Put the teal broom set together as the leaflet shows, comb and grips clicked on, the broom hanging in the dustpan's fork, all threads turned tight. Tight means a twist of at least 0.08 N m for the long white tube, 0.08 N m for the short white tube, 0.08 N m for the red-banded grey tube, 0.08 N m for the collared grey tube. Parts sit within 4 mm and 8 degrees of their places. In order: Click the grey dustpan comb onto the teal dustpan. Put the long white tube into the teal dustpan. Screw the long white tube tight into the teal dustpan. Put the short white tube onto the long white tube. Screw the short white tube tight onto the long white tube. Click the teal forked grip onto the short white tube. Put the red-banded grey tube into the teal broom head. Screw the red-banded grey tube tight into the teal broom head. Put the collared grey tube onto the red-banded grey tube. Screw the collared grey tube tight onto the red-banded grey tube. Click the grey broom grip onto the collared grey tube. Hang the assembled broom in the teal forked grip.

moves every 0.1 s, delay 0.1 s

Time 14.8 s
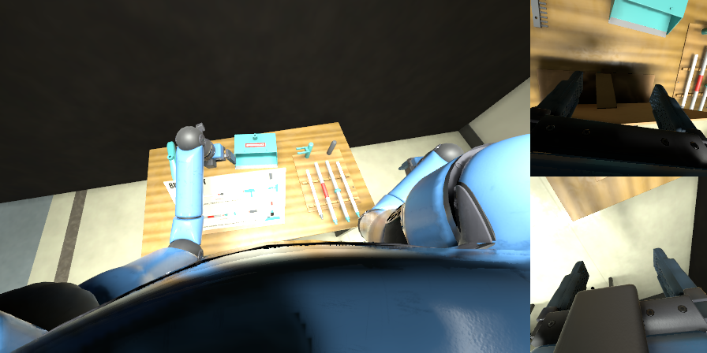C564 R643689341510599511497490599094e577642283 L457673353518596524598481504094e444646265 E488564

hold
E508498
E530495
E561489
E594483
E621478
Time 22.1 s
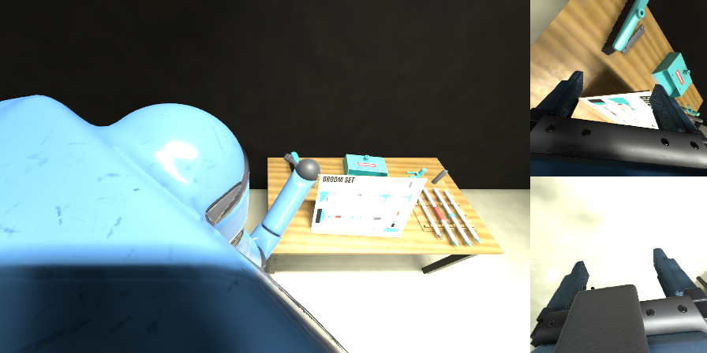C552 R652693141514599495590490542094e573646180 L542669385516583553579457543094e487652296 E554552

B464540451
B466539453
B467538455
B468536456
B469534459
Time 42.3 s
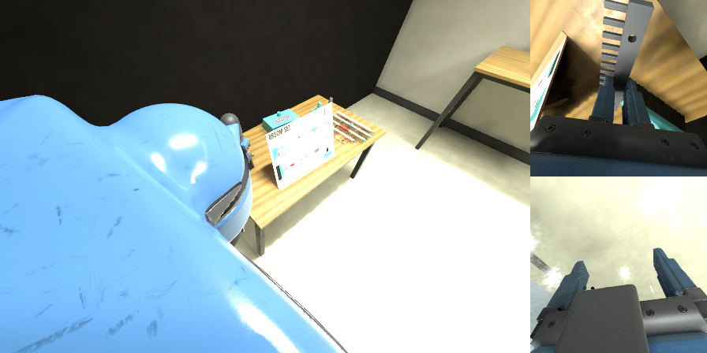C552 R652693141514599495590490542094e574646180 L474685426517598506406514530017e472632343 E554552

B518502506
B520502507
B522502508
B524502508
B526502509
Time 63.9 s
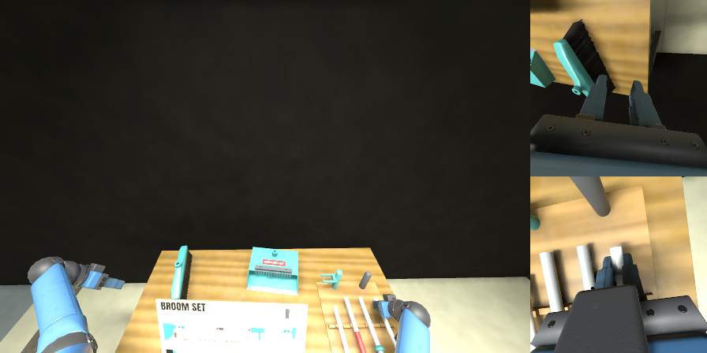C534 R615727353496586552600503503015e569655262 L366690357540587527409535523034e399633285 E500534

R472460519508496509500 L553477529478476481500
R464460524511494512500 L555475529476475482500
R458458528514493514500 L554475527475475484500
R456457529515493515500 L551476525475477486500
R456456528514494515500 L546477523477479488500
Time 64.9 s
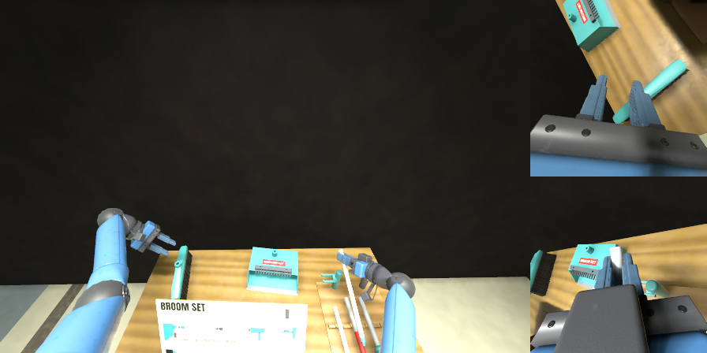C534 R571678381448538577583544534015e565655264 L407671378565576506443553437034e408622305 E500534

R465459518510495516500
R473467514508496513500
R482477509506497509500
R490488505503498505500
hold
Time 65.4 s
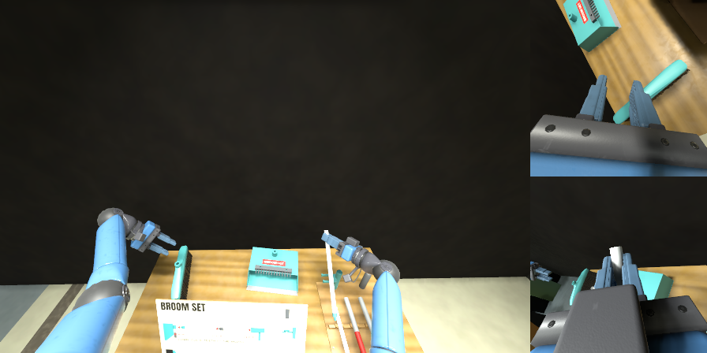C534 R558663387437516576570555546015e564654269 L407671378565576506443553437034e408622305 E500534

R500499500
hold
L500500499
R500504499e500505500 L500504499e500504500
R500512499e500512500 L500511500e500511500
R500519500e500518500 L500519500e500517501
R501524501e500520500 L500524500e500519501
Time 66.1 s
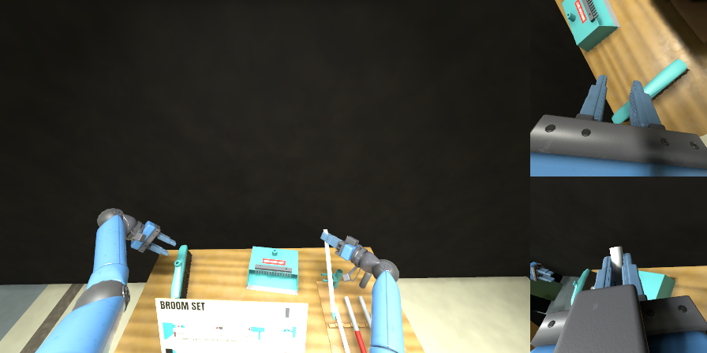C534 R558664387437516576570555546015e564655269 L407672378565576506443553437034e408623305 E500534

R500523500e500520500 L500523500e500519501
R500521500e500520500 L500521500e500519501
R500519500e500520500 L500519500e500519500
R500518500e500520500 L500518500e500520500
R500518500e500520500 L500518500e500520500
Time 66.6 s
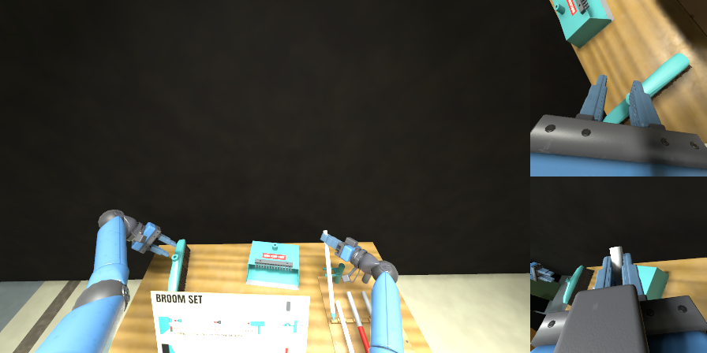C534 R558665387437516576570555546015e564655269 L407673378565576506443553437034e408623305 E500534

R500517500e500520500 L500517499e500520500
R500511499e500518500 L500512499e500519500
R500504499 Le500510500
hold
L500499500
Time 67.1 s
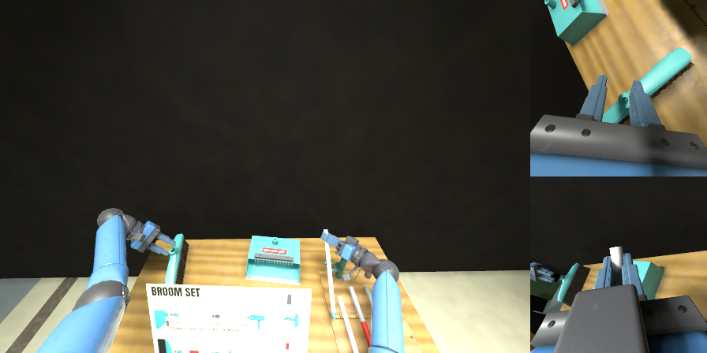C534 R558663387437516576570555546015e564654268 L407671378565576506443553437034e408622305 E500534

hold
hold
R493492504504498499500 L509497504496498499522
R485482507510497498500 L519493509492495498500
R476473511515495497500 L530490514489491496500
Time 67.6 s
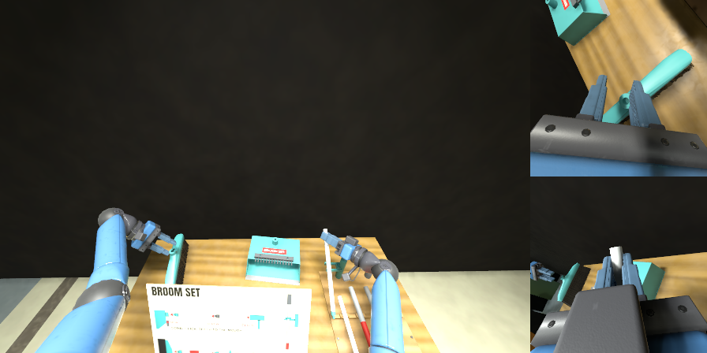C534 R556660388436513576570552550015e564654270 L409670379566575504445551434034e410620307 E500534

R469467514520494497500 L539487517487488495500
R464461516525494496500 L546484520485487495500
R461457517528494494500 L550484521484486495500
R460456516530496491500 L552484520485485494500
R461457516531498490500 L552484520485485494500
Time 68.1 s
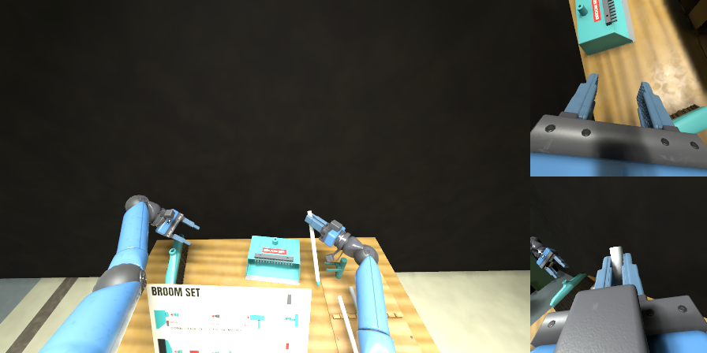C534 R537640397428487568566517573015e561650280 L433663389572570501468534411056e420616314 E500534

R460458516528498495500 L552485519485484495500
R460460516522497501500 L552485519486484496500
R462467514512495509500 L549486517487485495500
R466474512504492515500 L544486516488486495500
R475486508499492515500 L534489512490488497500
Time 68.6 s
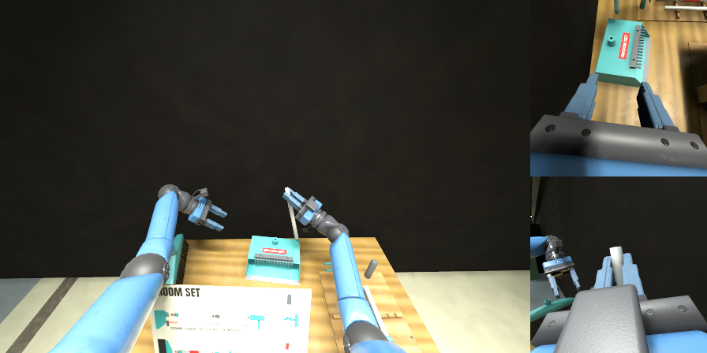C534 R515619406425460553562489578015e554641296 L462655400577564504498509400056e432614319 E500534

R484496505497494512500 L524492508493492498500
R492502502497497507500 L512496503496496498500
R497504501
R500505500
R500501499
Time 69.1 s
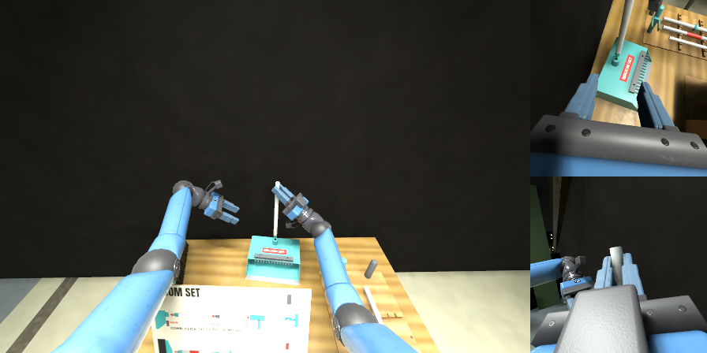C534 R509618408429451549557501582015e552638300 L470652403578562506508499400056e435613320 E500534

hold
hold
hold
R500500497 L500500497 B502500500
R500500495 L501500495 B505500500
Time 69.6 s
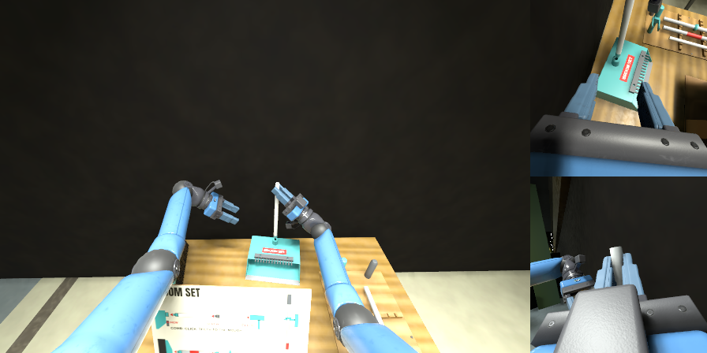C534 R509618407428451549557500582015e552638299 L470652402578562506508500400056e435614319 E500534

R500500494 L501500494 B507500500
R500500496 L500500495 B506500500
hold
R500499498
hold
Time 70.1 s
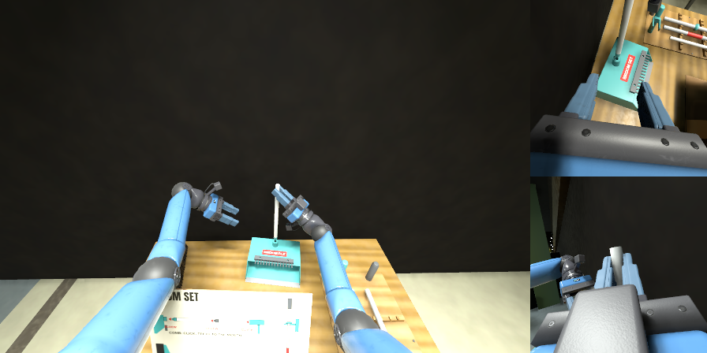C535 R509619405428451550557501582015e552640296 L470652400578562506508499400056e435617317 E500534

hold
hold
hold
R500501500
R500502500
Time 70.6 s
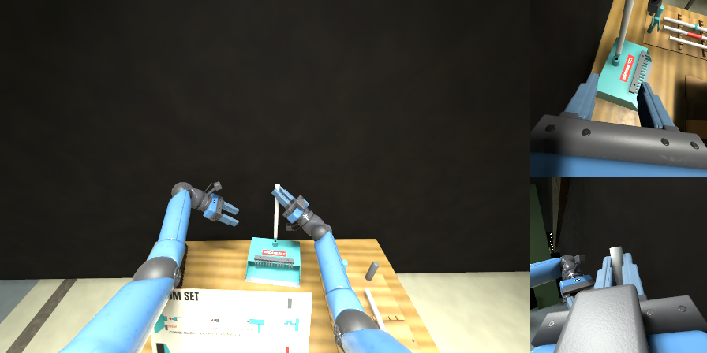C534 R509619405428451549557500582015e552640297 L470652400578562506508499400056e435617317 E500534

R500503501
R500504501
R500505501
R500505500
R500505500
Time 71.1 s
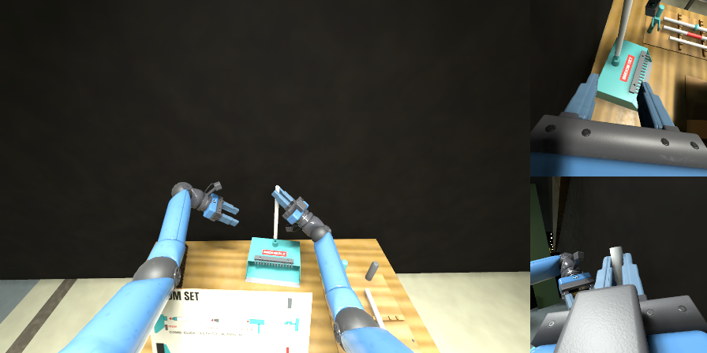C534 R509622406428451550557501582015e552639298 L470652400578562506508499400056e435617317 E500534

R500505499
R499506500
R500500501
hold
hold
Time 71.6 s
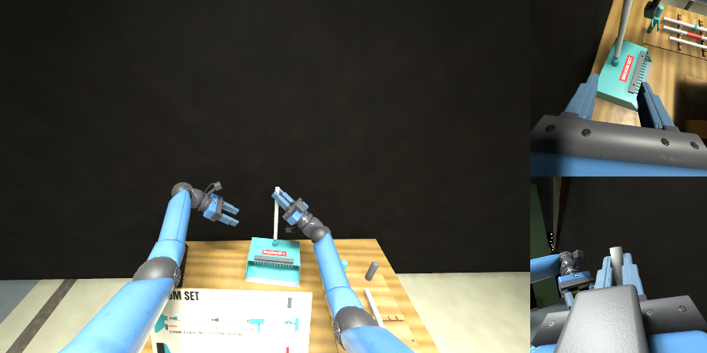C534 R509622406429450549557500582015e552639298 L470652400578562506508500400056e435617318 E500534

hold
hold
hold
hold
R499500500500500500519
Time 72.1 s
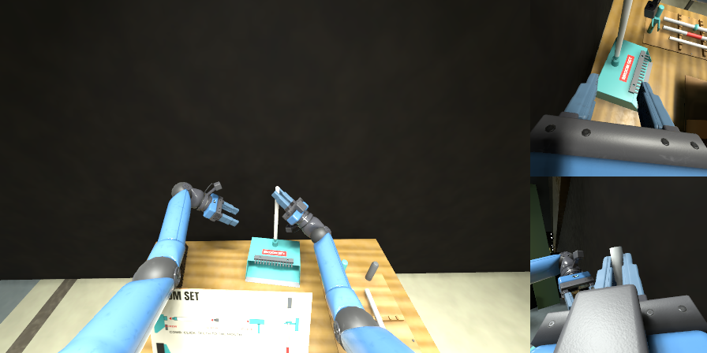C534 R509622406429450549557500582015e552639298 L470652400578562506508499400056e435617317 E500534

hold
hold
hold
hold
hold
R500499500498500498500
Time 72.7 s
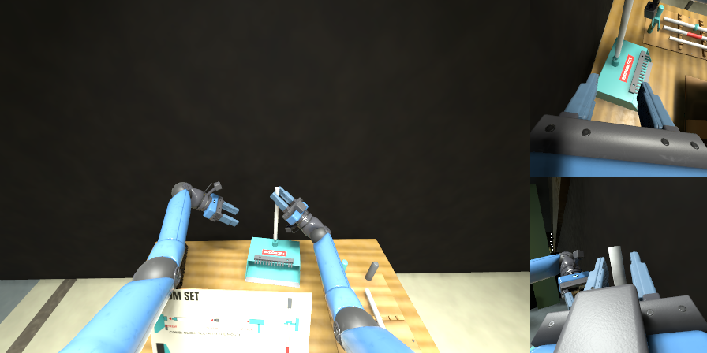C534 R509622406429450549557500582034e552639298 L470652400578562506508499400056e435617317 E500534

R499499500496500494500
R498500500494500490500
R498500500491499486500
R498500500488499482500
R498501500487500480500
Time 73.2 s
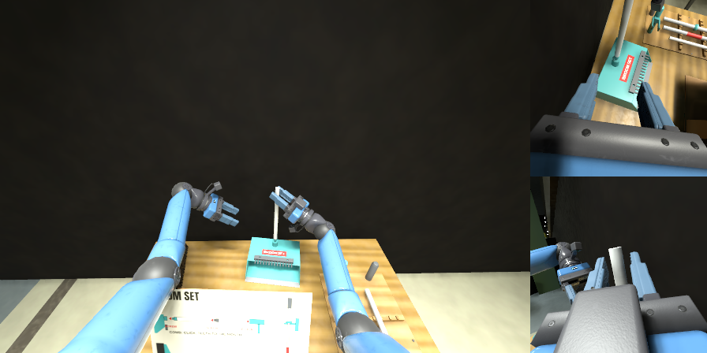C534 R508622406421470553556500583034e554642295 L470652400578562506508499400056e435617317 E500534

R497502500485500478500
R498503501484500476500
R498506501483500475500
R498507501482500474500
R499508501482500473500
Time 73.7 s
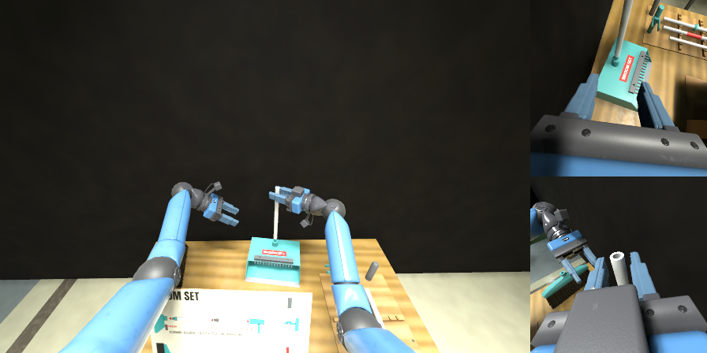C534 R506624406419523554556500583034e553637301 L470652400578562506508499400056e435617317 E500534

R500508501482500473500
R501507500482500473500
R502506499482500473500
R504505497482500473500
R505504496482500473500
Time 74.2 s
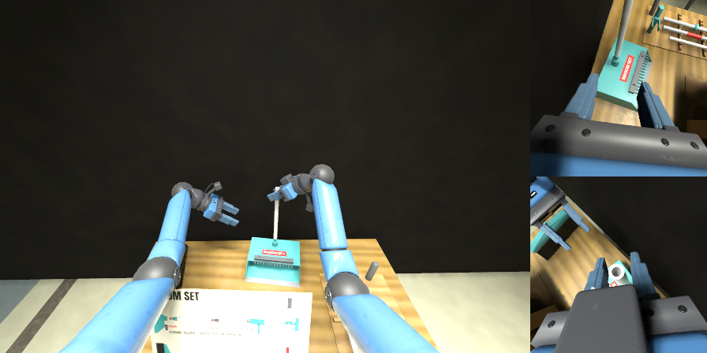C534 R507628407445575537556500583034e545619316 L470652400578562506508499400056e435617317 E500534

R505503496482500473500
R505502496483500474500
R505501496485500477500
R505500496488500481500
R504500497491500486500
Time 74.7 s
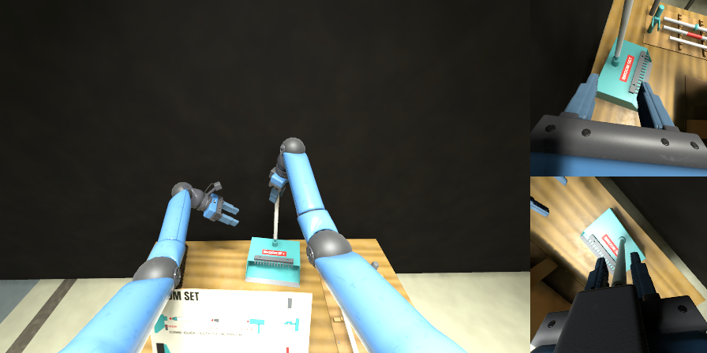C534 R510630404487599508556500583034e533594326 L470652400578562506508499400056e435617317 E500534

R503500498494500490500
R502499499497500494500
hold
hold
R500500500500500500500
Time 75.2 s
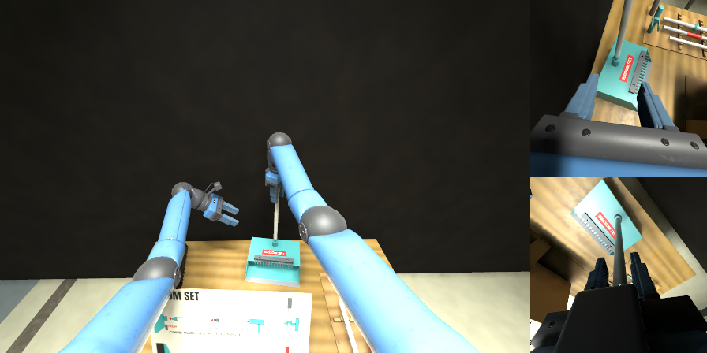C534 R511630404500600500556500583034e530585327 L470652400578562506508499400056e435617317 E500534

hold
hold
R500500499500500500466
hold
hold
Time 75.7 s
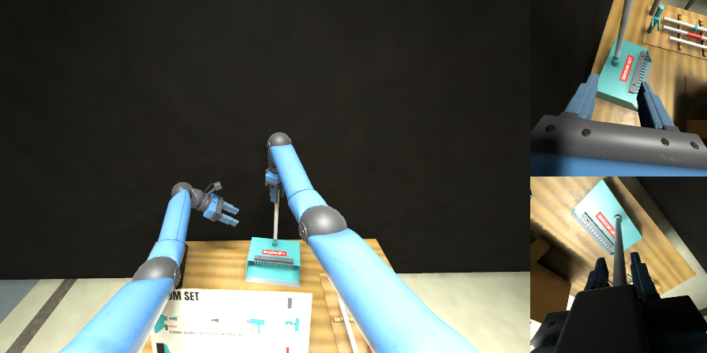C534 R511630404501600500556500583031e530585327 L470652400578562506508499400056e435617317 E500534

hold
hold
hold
R500500500500512500500
R500501500500533500500
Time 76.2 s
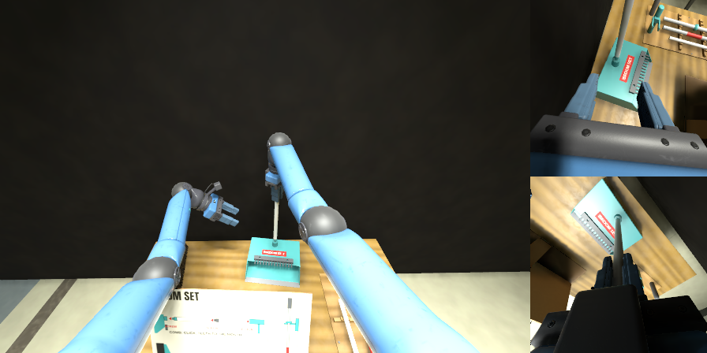C534 R511630404500600500562500578015e530585328 L470652400578562506508499400056e435617317 E500534

R500502500500548500500
R500504500501552500500
R500504500501552500500
R500504500500552500500
R500504501500552500500
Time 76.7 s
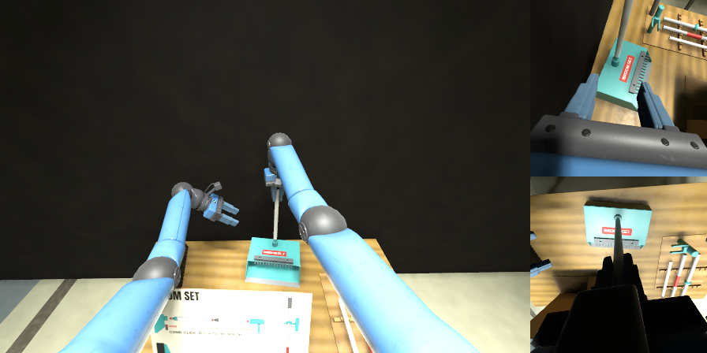C534 R511630404500600500600500504015e530585328 L470652400578562506508500400056e435617318 E500534

R501504500500552499500
R501504500501553499500
R501504500500553499500
R501504500500552499500
R501504500500552499500
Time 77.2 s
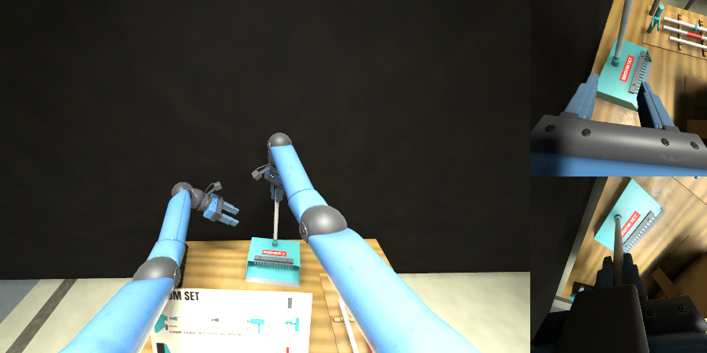C534 R511630404500600500548500412015e531585328 L470652400578562506508499400056e435617318 E500534

R501504500500553499500
R501504500500553499500
R501504499500552499500
R501504499500552499500
R501504499500552499500
